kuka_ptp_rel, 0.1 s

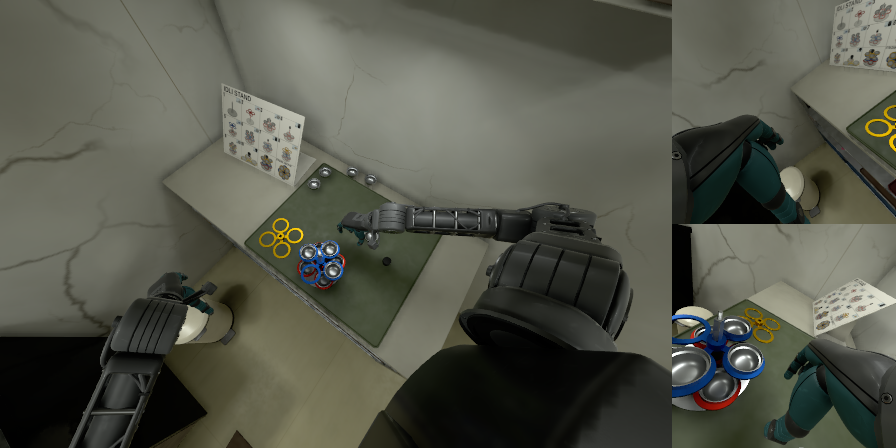R joints -33 56 -2 124 28 -44 38, 370 -325 943, -2 11 -99, 100 5 -2, 43, tips 15 7 125, 14 86 125, 7 43 74, -10 40 66. L joints 49 37 -61 115 28 -87 63, 527 102 1107, 0 0 -100, -100 0 0, 96, tips 15 12 123, 21 -106 124, 4 -106 125, -13 -107 122. Torso joints 530. Base. Camera 201 -48 1674, 29 -35 -89, -76 -65 0

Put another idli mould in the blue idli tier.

R: PTP_REL {A1 -2.01, A2 -2.57, A3 1.52, A4 0.23, A5 -4.60, A6 -1.45, A7 1.92}
R: GRIP(42.8)
